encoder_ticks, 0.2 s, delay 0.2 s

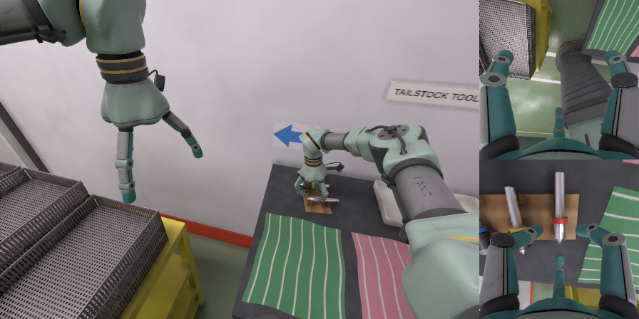R joints 90 48 -124 56 -103 81 44, 534 -530 70, -11 -17 -98, -51 85 -10, 60, tips 0 -37 147, 33 19 146, -33 20 146. L joints 121 10 -93 85 -99 117 -53, 453 -12 434, 0 0 -100, 0 -100 0, 142, tips 0 82 147, 71 -41 147, -71 -41 147. Torso joints 480. Base. Camera 108 -37 671, 74 -31 -60, -39 -92 0
3069,2594,633,2687,876,2972,2545,60,0,-37,147,33,19,146,-33,20,146,3427,2162,989,3018,925,3374,1443,142,0,82,147,71,-41,147,-71,-41,147,480,0,0,2048

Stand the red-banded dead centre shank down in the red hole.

3011,2572,652,2645,890,2931,2554,53,0,-36,147,31,18,147,-31,18,147,3427,2162,989,3019,925,3374,1444,142,0,82,147,71,-41,147,-71,-41,147,480,0,0,2048
